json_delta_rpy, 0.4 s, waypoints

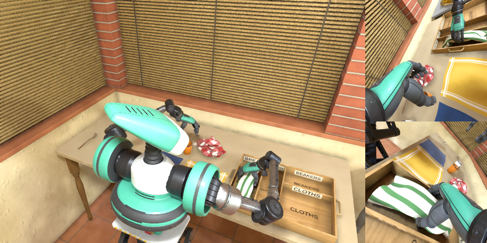R 477 -309 873, 1 0 -100, 2 100 0, 64, tips 16 5 124, 21 85 125, 4 84 125, -13 84 121, -28 82 109. L 516 63 1065, 0 -1 -100, -67 75 -1, 69, tips 15 -5 124, 21 -89 125, 4 -89 125, -13 -90 122, -28 -92 108. Base. Camera -585 -421 1915, 76 36 -54, 42 -91 -1

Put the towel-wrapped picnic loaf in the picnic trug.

{"right": {"position": {"x": -1.5, "y": 0.8, "z": -10.2}, "rotation": {"roll": 0.0, "pitch": 0.0, "yaw": -0.5}, "grip": 0.51, "thumb": {"thumb_x": 0.0, "thumb_y": 21.7, "thumb_z": -2.1}, "index": {"index_x": -0.5, "index_y": -10.6, "index_z": -1.2}, "middle": {"middle_x": 0.3, "middle_y": -6.0, "middle_z": -0.9}, "ring": {"ring_x": 0.3, "ring_y": -2.7, "ring_z": -0.2}, "little": {"little_x": 0.2, "little_y": -0.9, "little_z": 0.1}}, "left": {"position": {"x": -0.2, "y": 0.0, "z": 0.0}, "thumb": {"thumb_x": 0.0, "thumb_y": -0.4, "thumb_z": 0.0}, "index": {"index_x": 0.0, "index_y": -0.2, "index_z": 0.0}, "middle": {"middle_x": 0.0, "middle_y": -0.6, "middle_z": 0.0}, "ring": {"ring_x": 0.0, "ring_y": -0.2, "ring_z": 0.0}, "little": {"little_x": 0.1, "little_y": 0.1, "little_z": -0.3}}, "base": {"forward": 0.0, "left": -0.2, "turn_left": 0.0}}
